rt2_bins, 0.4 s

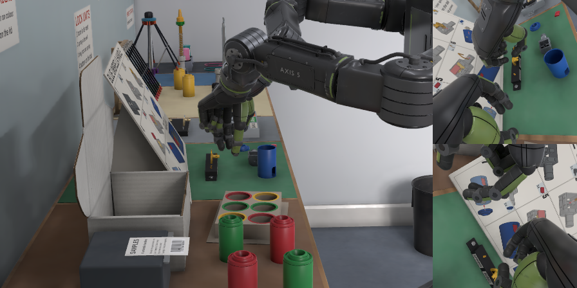R 507 56 87, 16 -27 -95, 94 34 6, 2, tips 17 34 107, 18 59 108, 6 44 74, -10 40 66, -21 39 60. L 499 191 103, 1 0 -100, -43 90 0, 27, tips 15 -26 124, 23 -68 125, 7 -68 125, -10 -40 66, -22 -39 60. Base. Camera 504 1505 486, 2 -96 -28, -100 -1 -2

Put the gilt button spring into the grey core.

0 146 126 127 111 121 179 248 128 128 128 128 128 128 128 128 128 128 128 128 128 128 128 128 128 128 128 128 128 181 128 128 128 128 128 128 128 128 128 128 128 128 128 128 128 128 128 128
